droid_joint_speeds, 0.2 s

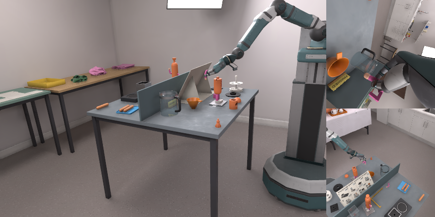R joints 51 55 88 -25 -81, 506 -594 250, -4 -89 -45, 99 4 -16, 1, tips 17 34 125, 17 56 126, 7 45 63. Torso joints 785. Base. Camera 1951 44 536, -78 -55 -31, -55 83 -7

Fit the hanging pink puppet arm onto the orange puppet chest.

[0.00, 0.00, 0.00, 0.00, 0.00, 1.00, 0.000, 0.000, 0.000, 0.000, 0.000, 0.000, 0.000, 0.000, 0.000, 0.000, -0.172, 0.000, 0.00]
